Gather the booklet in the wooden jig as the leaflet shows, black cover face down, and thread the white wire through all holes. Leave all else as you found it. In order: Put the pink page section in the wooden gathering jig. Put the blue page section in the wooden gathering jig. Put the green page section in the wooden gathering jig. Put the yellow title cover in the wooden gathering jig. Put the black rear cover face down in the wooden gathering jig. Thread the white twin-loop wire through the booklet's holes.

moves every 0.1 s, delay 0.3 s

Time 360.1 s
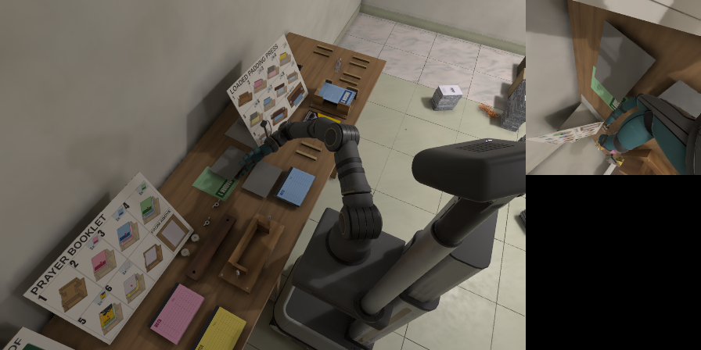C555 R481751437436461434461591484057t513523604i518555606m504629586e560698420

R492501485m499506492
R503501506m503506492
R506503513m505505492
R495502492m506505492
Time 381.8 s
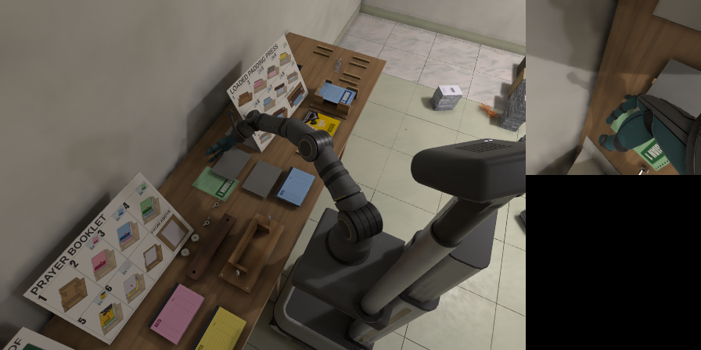C555 R448752448421493440479596517055t513523604i518555606m513626589e540701415

R496501491m492506492
R486500474m493506492
R505501508m493505492
R511504521m490505492
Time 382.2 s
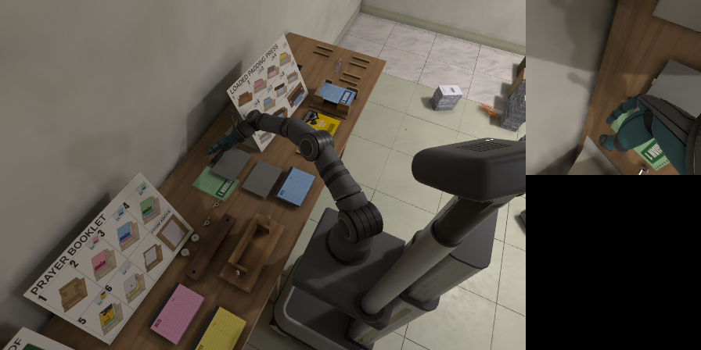C555 R448752449421493440478596517056t513523604i518555606m505627588e541701415

R494503489m491505492
R488502475m497505492
R505503507m500505492
R511505520m501504493
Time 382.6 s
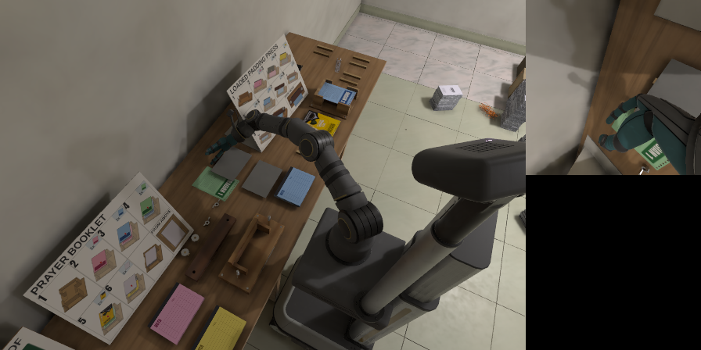C555 R448751448421492440478596517056t513523604i518555606m500628587e541701415

R494503489m502502496
R488502476m505504495
R505502509m503502498
R511503522m497495508
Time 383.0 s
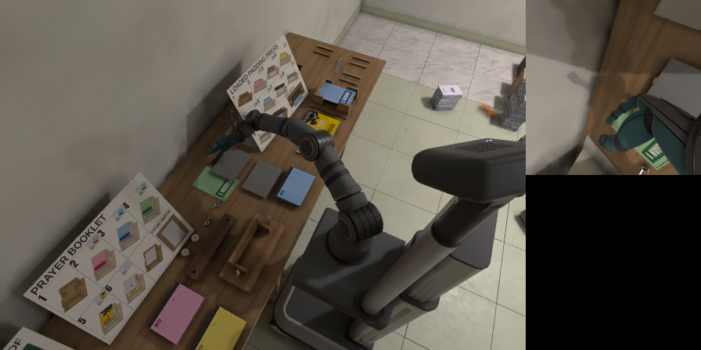C555 R448751448421493439478596517056t513523604i518555606m502629585e541700415

R494502490m493494508
R487500475m491494507
R505499509m491498502
R514500525m500503497
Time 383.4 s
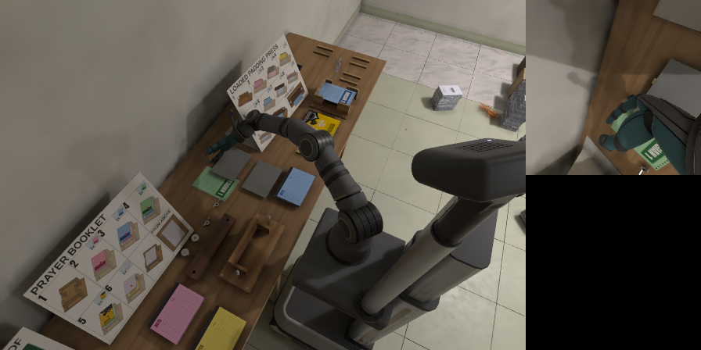C555 R448752448421493440478596517056t513523604i518555606m506627587e541701415

R495501491m504505495
R484500470m505504496
R499500497m506506492
R516501527m505505492
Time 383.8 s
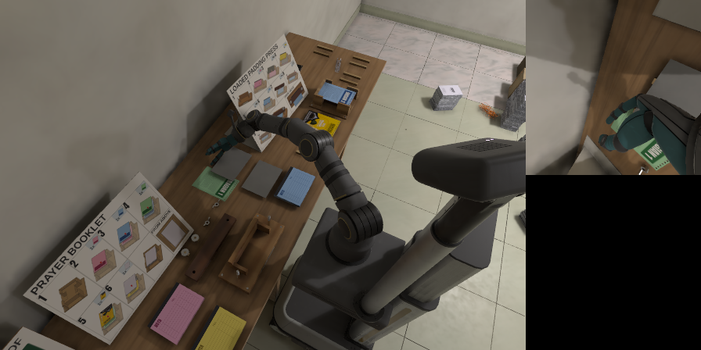C555 R448752449421493440478596517054t513523604i518555606m498625590e541701415

R515501527m503506492
Rm499506492
Rm494506492
R501501501m491505492
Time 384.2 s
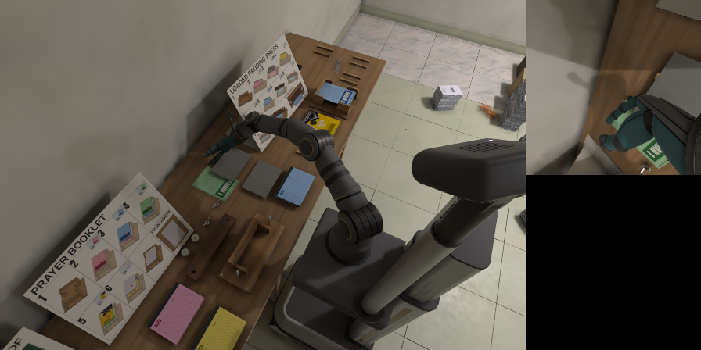C555 R448751448421492439478596517056t513523604i518555606m508628587e540700415

Rm487505492
R495502489m486504492
R483502467m486504492
R487503474m489504492
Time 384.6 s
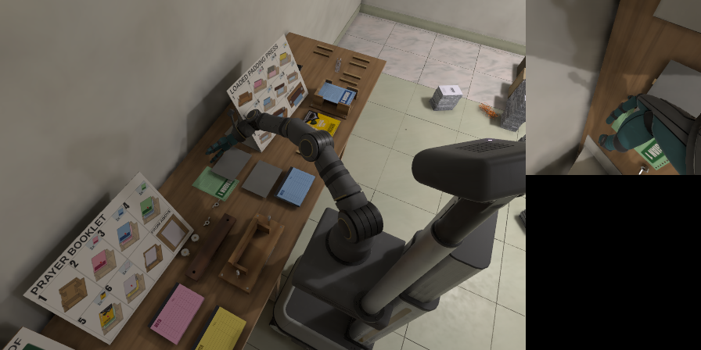C555 R448751449421492439477596517057t513523604i518555606m505629586e541701415

R508503515m495505492
R512506523m496505492
R494504490m501505492
R489503477m510506492
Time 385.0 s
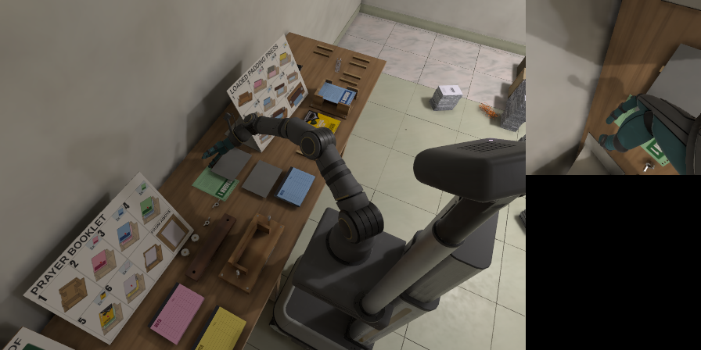C555 R446750443420494440478596519058t513523604i518555606m501632582e540696413

R505503509m513505492
R511505521m509500498
R493503490m504499500
R488501476m496500501
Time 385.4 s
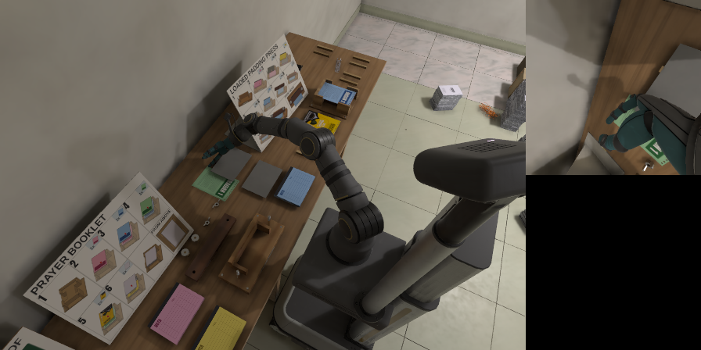C555 R446750443421494440479596518058t513523604i518555606m506631582e540697414

R505500510m486498504
R514500526m485494508
R495500491m485494506
R487500475m491499500
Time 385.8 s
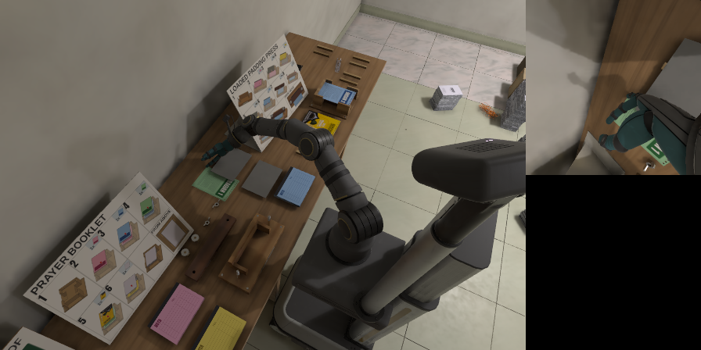C555 R445751442421493439478596517056t513523604i518555606m510628585e540697414

R506499509m503504496
R514500526m510506494
R496500491m515509489
R487500475m515508489
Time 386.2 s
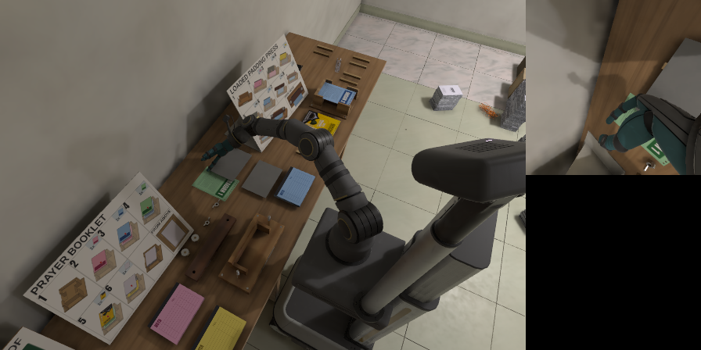C555 R445752442421492439478596517053t513523604i518555606m494623591e540697414

R505500509m513508488
R511502523m502504494
R494502491m491501499
R488502476m485499503
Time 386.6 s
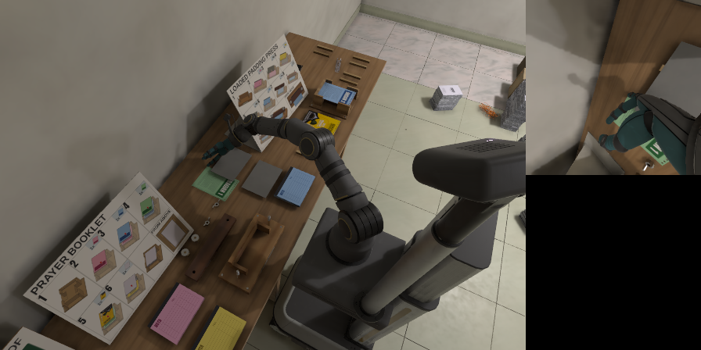C555 R446751442421493440478596517058t513523604i518555606m513631581e540697414

R506502509m485496506
R513502523m485493508
R495501490m485493505
R487500476m489497501
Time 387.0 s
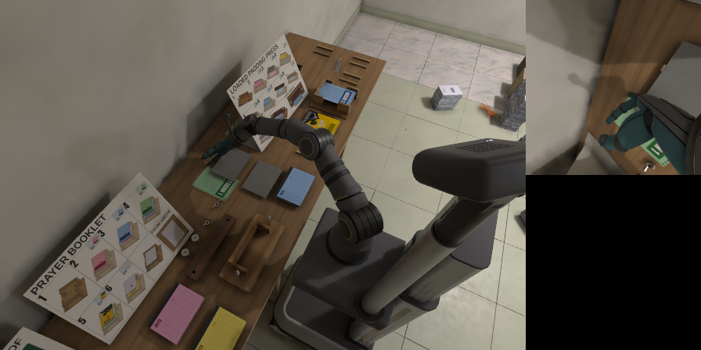C555 R445751443421493440478596518057t513523604i518555606m512631582e540697413

R506499510m502503497
R514500526m509506496
R496500491m514507494
R487500474m512506493
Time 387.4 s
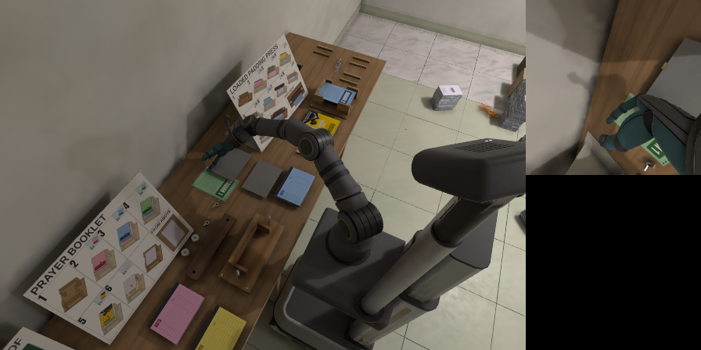C555 R445751442421492439478596517053t513523604i518555606m493623590e540697413

R505500509m510506491
R511502522m500505492
R494502490m492506492
R487501475m485505492
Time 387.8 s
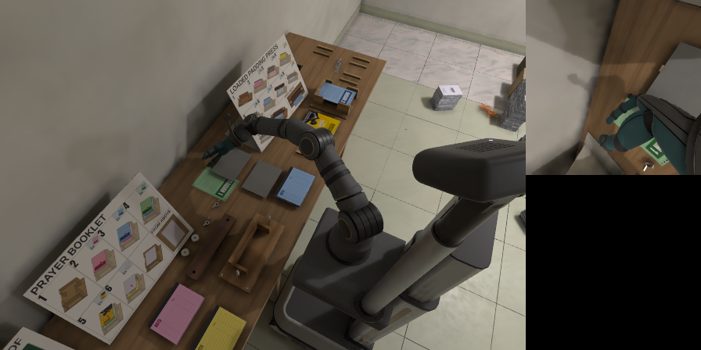C555 R446751443421493440479596518057t513523604i518555606m511631583e540697413

R505502509m484505492
R513503523m485503493
R496503490m485500497
R488502476
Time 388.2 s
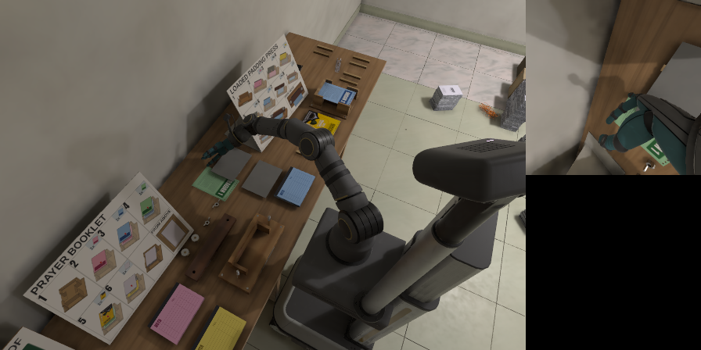C555 R445751443421493440478596518058t513523604i518555606m510632582e540697413

R505502508m495501499
R510505519m500495508
R494503488m505495508
R488501475m513495507
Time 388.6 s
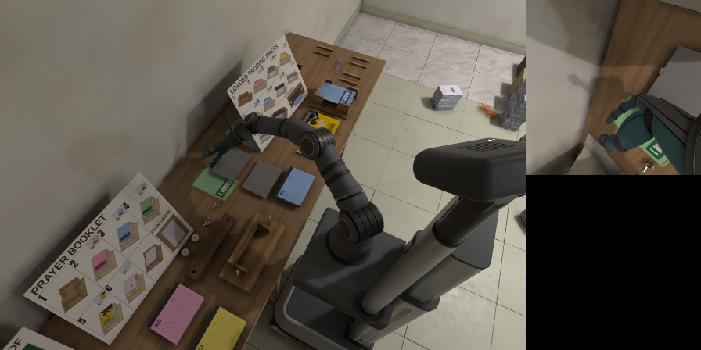C555 R446750444420494440478596519057t513523604i518555606m500631582e540697414

R505499509m515500500
R509502520m508498501
R493501489m499503496
R485499471m493503497
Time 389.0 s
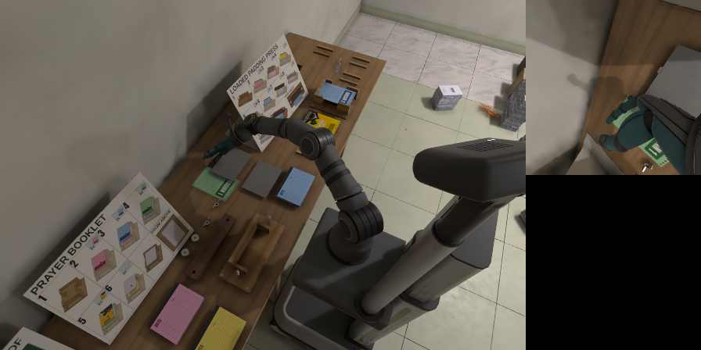C555 R446751443420494440479596518056t513523604i518555606m508628587e540697413

R500498498m492502498
R516500528m495501499
R515501526m496501498
Rm495503497
